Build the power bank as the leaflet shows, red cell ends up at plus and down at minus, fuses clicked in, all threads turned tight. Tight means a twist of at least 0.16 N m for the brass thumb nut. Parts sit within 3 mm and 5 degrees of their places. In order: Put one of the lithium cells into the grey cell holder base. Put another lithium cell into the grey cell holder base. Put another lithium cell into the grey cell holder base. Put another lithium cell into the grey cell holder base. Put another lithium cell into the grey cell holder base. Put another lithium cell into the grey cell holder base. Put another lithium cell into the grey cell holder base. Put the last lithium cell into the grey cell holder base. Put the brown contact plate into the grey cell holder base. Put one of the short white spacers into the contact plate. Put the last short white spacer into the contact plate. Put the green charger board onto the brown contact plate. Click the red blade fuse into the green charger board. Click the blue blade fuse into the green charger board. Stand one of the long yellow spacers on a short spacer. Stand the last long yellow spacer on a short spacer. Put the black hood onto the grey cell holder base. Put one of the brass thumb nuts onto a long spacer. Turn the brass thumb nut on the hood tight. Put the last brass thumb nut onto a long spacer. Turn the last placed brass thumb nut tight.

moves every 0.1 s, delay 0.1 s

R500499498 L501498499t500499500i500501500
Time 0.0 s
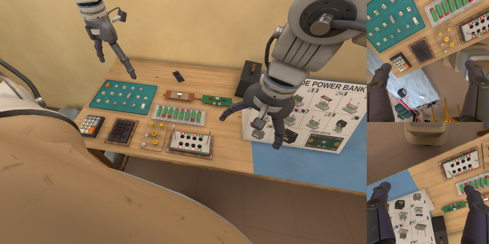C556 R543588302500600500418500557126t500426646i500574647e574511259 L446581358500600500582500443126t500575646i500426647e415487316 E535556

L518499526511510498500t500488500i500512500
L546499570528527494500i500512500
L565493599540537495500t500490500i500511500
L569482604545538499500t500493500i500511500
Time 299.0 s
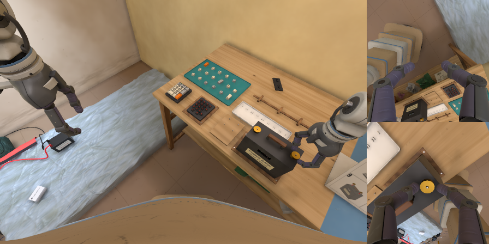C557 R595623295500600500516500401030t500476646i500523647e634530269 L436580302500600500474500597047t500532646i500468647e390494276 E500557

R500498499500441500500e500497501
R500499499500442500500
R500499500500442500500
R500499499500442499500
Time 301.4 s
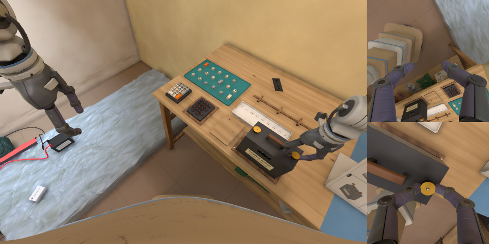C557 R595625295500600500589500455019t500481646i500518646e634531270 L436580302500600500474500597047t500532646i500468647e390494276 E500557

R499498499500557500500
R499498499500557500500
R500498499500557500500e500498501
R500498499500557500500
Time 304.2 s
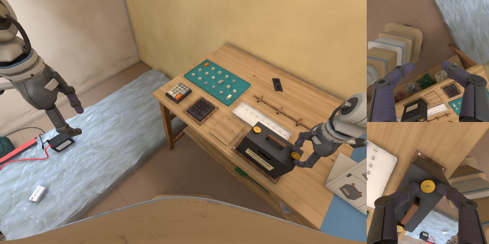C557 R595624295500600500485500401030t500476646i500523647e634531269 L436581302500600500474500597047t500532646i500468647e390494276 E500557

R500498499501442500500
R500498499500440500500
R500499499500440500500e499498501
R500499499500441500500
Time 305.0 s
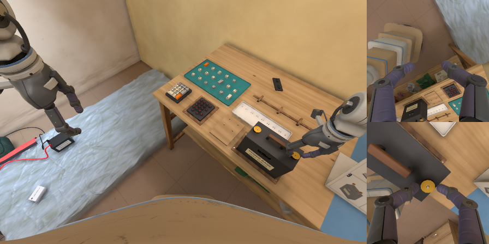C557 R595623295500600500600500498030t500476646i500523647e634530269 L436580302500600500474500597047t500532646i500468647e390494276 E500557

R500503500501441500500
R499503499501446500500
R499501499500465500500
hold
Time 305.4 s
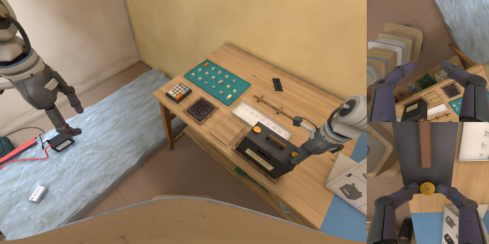C557 R595625296500600500571500570030t500476646i500523647e634531269 L436581302500600500474500597047t500532646i500468647e390494276 E500557

hold
R500499499500500500500
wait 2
R499498498500502500500t500506500i500495500
R499498498500505500500
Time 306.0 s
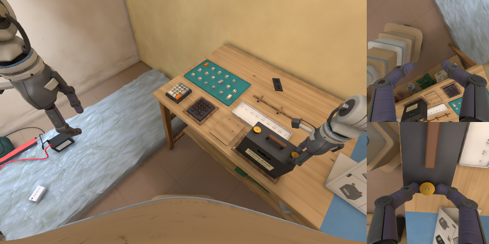C557 R595625296500600500567500574030t500476646i500523647e634531270 L436581302500600500474500597047t500532646i500468647e390494276 E500557

R499498498500510500500t500506500i500495500
R500499499500517500500t500502499i500498499
R500499499500532500500t500506497i500492497e498499502
R500499499501548500500t500510496i500485495
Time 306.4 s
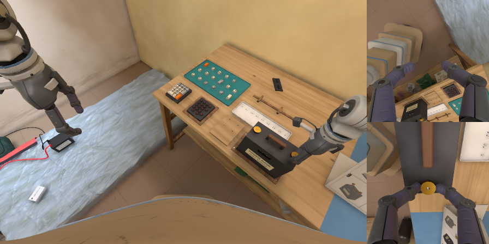C557 R595625295500600500577501564023t500480647i500520647e634531269 L436581302500600500474500597047t500532646i500468647e390494276 E500557

R499498499501556500500t500513495i500482493
R499498499500557500500i500484494e499498502
R499498499500557500500t500513495i500484494
R499498499500556500500
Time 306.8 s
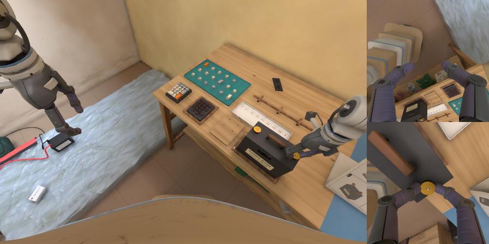C557 R595625295500600500600500494020t500481646i500518646e634531269 L436580302500600500474500597047t500532646i500468647e390494276 E500557

R500498499500556500500
R500498499500556500500
R500498499500558500500
R500498499500558500500e499500501
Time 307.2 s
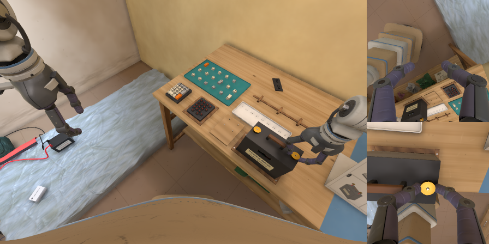C557 R595626295500600500565500424019t500482646i500518646e634532269 L436581302500600500474500597047t500532646i500468647e390494276 E500557

R500498499500557500500
R499498499500558500500
R499498499500558500500e499499502
R500498499500557500500
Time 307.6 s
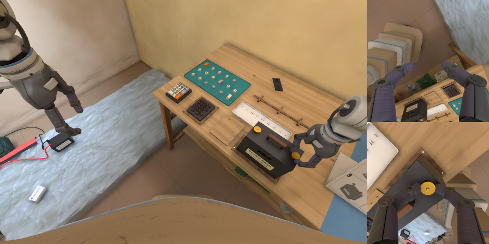C557 R595625295500600500488500401019t500482646i500518646e634532269 L436580302500600500474500597047t500532646i500468647e390494276 E500557

R500498499500558500500
R499498498500558500500
R499498498500557500500e498499502
R499498499500558500500
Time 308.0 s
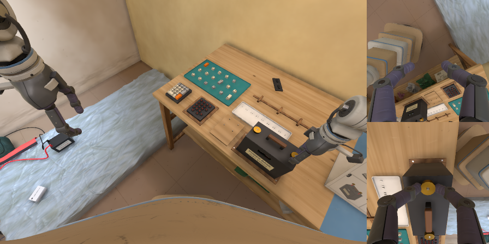C557 R595626295500600500419500442019t500482646i500518646e634533269 L436581302500600500474500597047t500532646i500468647e390494276 E500557

R499498499500557500500
R499498499500553500500
R499498499500534500500
hold
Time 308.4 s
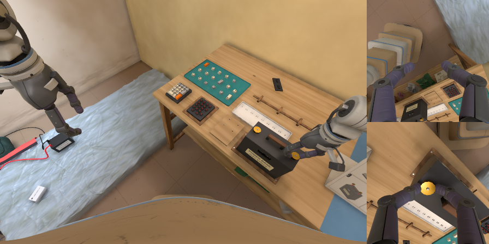C557 R595626295500600500402500519019t500482646i500518646e634533269 L436581302500600500474500597047t500532646i500468647e390494276 E500557

hold
hold
R499497498t500506498i500491497
R499496498500496500500t500501500i500499500
R499495498500477500500t500498500i500502500
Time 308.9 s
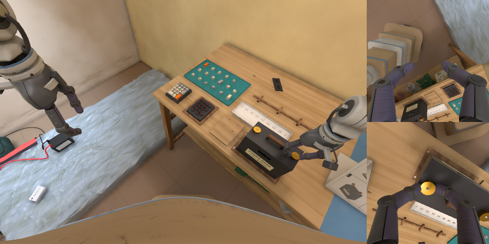C557 R595625295500600500405500530020t500481646i500518646e634533269 L436581302500600500474500597047t500532646i500468647e390494276 E500557

R499495498500455500500t500496500i500504500e499496501
R499494499500444500500e500494501
R499494499500441500500e498495502
R499496499500440500500e500497501
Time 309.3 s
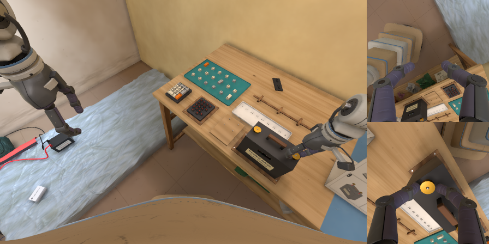C557 R595624295500600500403500477028t500477646i500522647e634532269 L436580302500600500474500597047t500532646i500468647e390494276 E500557

R499498499500441500500t500499500i500501500e499498502
R500498499500441499500
R500499499501441499500
R500499499500441500500
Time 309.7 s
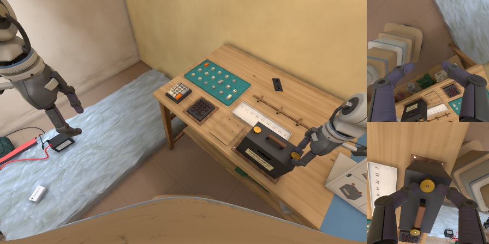C557 R595623295500600500454500411030t500476646i500523647e634531269 L436581302500600500474500597047t500532646i500468647e390494276 E500557

R500498498500441500500
R500498499500442500500e498497502
R499499499500441500500
R499499499500440500500
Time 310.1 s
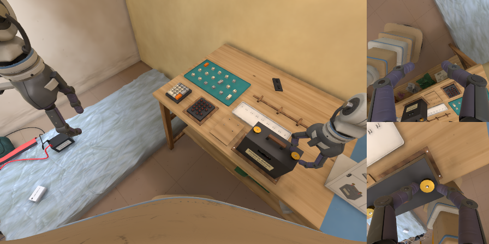C557 R595623295500600500536500407030t500476646i500523647e634531269 L436581302500600500474500597047t500532646i500468647e390494276 E500557

R499498499501441500500
R500498499501441500500e498498501
R500499499500442500500
R499500500500441500500
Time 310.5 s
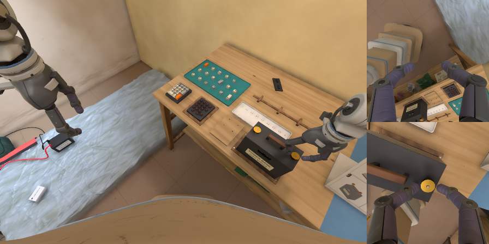C557 R595623295500600500594500466030t500476646i500523647e634531269 L436581302500600500474500597047t500532646i500468647e390494276 E500557

R499502500500441500500
R500504499500440500500e498500503
R500503499500444500500e498499503
R499501499501465500500
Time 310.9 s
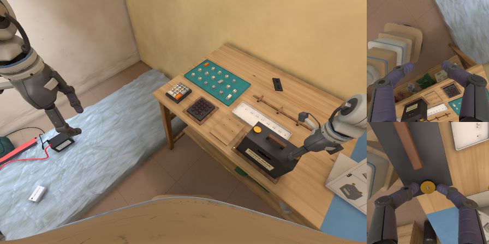C557 R595625295500600500587500549030t500476646i500523647e634531269 L436580302500600500474500597047t500532646i500468647e390494276 E500557

R499500499500486500500
R499499498500497500500
hold
R500498499
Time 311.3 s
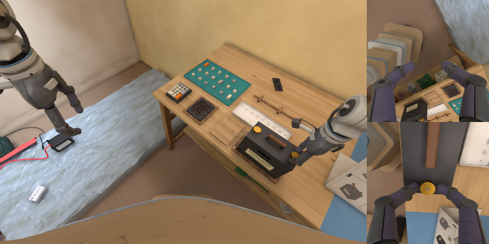C557 R595625295500600500567500574030t500476646i500523647e634531269 L436580302500600500474500597047t500532646i500468647e390494276 E500557

hold
Rt500506500i500495500
R499499499500502500500
R499499499500505500500t500506500i500495500
R500499499500510499500t500502499i500498499
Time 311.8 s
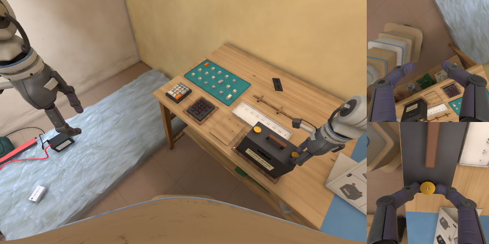C557 R595625295499600500568500573024t500479647i500520647e634531269 L436580302500600500474500597047t500532646i500468647e390494276 E500557

R500499499500517500500t500510496i500485495
R500499499500534500500t500519492i500473488
R500498499500550500500t500525488i500467482e498499502
R499498499501559500500t500524489i500468483
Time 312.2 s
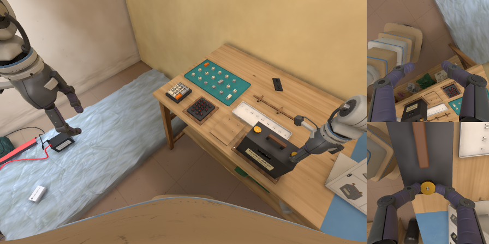C557 R595625295500600500586500551020t500481646i500518646e634531269 L436580302500600500474500597047t500532646i500468647e390494276 E500557

R499498499501560500500t500525488
R499498499500561500500t500524489
R499498499500561500500i500468483
R500498499500561500500e498497502
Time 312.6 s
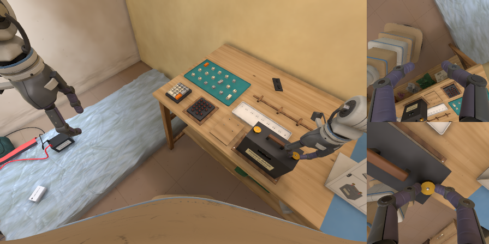C557 R595625295500600500595500469019t500482646i500517646e634532269 L436581302500600500474500597047t500532646i500468647e390494276 E500557

R500498499500558500500
R500498499500548500500
R499498499500537500500
R499498499500532500500
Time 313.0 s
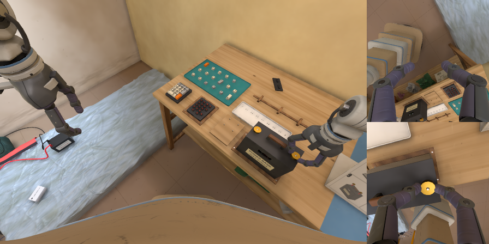C557 R595625295500600500543500410019t500482646i500517646e634532269 L436580302500600500474500597047t500532646i500468647e390494276 E500557

R499498499500529500500
R500498499500529500500
R499498499500529500500
R499498498500530500500
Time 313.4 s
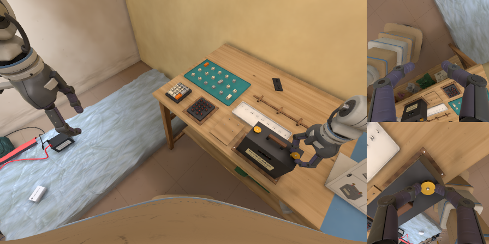C557 R595625295500600500501500400019t500482646i500517646e634532269 L436580302500600500474500597047t500532646i500468647e390494276 E500557

R499498498500530500500
R499498499500530500500
R499497499500530500500e497497503
R499497498500530500500
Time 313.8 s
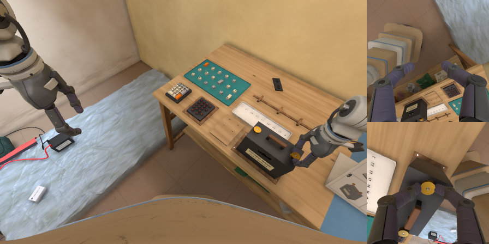C557 R595625295500600500459500409019t500482646i500517646e634533269 L436580302500600500474500597047t500532646i500468647e390494276 E500557

R499498498500529500500
R499498498500529500500
R499498498500529500500
R499497498500530500500
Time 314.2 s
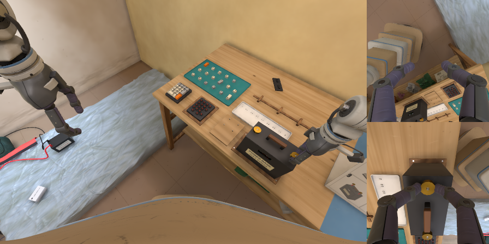C557 R595625295500600500424500435019t500482646i500517646e634533269 L436580302500600500474500597047t500532646i500468647e390494276 E500557

R500497499500530500500
R500498499500529500500
R500498499500529500500e498497502
R499498499500530500500
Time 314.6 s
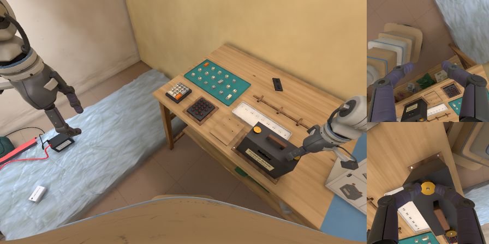C557 R595625295500600500404500472019t500482646i500517646e635533268 L436580302500600500474500597047t500532646i500468647e390494276 E500557

R499497499500529500500
R499497499500529500500
R499498499500527500500
R499498499500517500500
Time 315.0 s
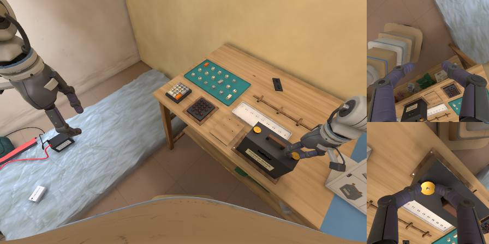C557 R595625295500600500401500515019t500482646i500517646e634533269 L436581302500600500474500597047t500532646i500468647e390494276 E500557

hold
hold
hold
R499497499t500512495i500483493
R499496499500497500500t500499500i500499500
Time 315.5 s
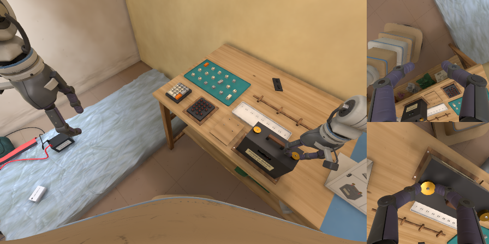C557 R595626295500600500404500529019t500482646i500517646e634533269 L436581302500600500474500597047t500532646i500468647e390494276 E500557

R499495498500479500500t500498500i500502500
R499494498500458500500t500496500i500504500
R499494498500447499500
R499494498500446499500e500494502
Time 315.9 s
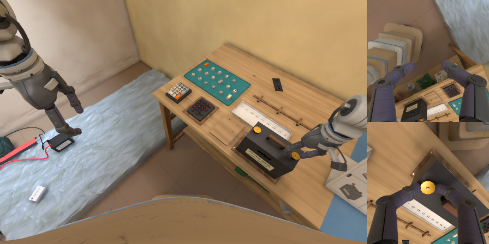C557 R595624295500600500400500499026t500478646i500521647e635533268 L436581302500600500474500597047t500532646i500468647e390494276 E500557

R499496499500445500500i500501500e499493502
R499498499500444500500t500499500i500501500
R499501499500444500500
R500502499500445500500i500501500
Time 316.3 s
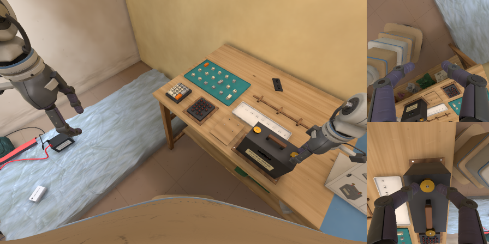C557 R595623295500600500431500428029t500477646i500522646e634531269 L436581302500600500474500597047t500532646i500468647e390494276 E500557

R500503499500445500500
R500503499501448500500
R499502499501466500500
hold
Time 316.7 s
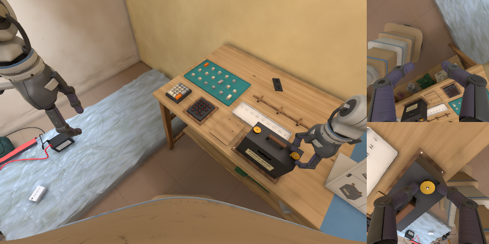C557 R595625295500600500501500400030t500476646i500523646e634533269 L436581302500600500474500597047t500532646i500468647e390494276 E500557

R499498499500498500500
hold
hold
R500499499500502499500t500505500i500495500
